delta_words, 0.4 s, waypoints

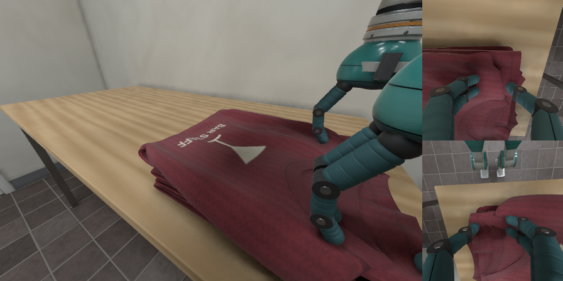R 141 131 71, -1 100 1, -84 -2 54, 46, tips 0 -32 145, 12 31 147, -12 31 147. L 242 126 243, -1 100 -2, 84 0 -54, 46, tips 0 32 145, 12 -31 147, -12 -31 147. Base. Head 32 29. Camera 219, 0 48 88, 100 0 0

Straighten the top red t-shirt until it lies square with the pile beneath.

R down 6 near 1 tipaway 0 open 1t500499500i500500500 L down 7 open 1t500501500i500500500m500500500 B500500500 E500500
